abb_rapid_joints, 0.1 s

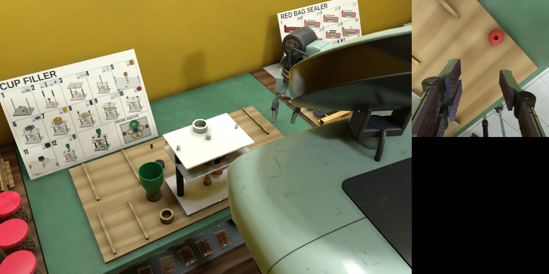R joints 84 103 -76 104 -74 100 -118, 637 -232 151, 0 0 -100, -62 -78 0, 44. Torso joints 617. Base. Camera -91 338 864, 68 -29 -67, -38 -93 2
MoveAbsJ [83.5,103.1,-76.2,104.1,-73.5,99.7,-117.9], vmax, fine, tool0;
g_MoveTo 44.3;
Set_torso [617.1];
Set_base [0.0,0.0,0.0];

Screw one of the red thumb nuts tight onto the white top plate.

MoveAbsJ [84.7,98.2,-79.1,103.2,-79.3,98.6,-139.5], vmax, fine, tool0;
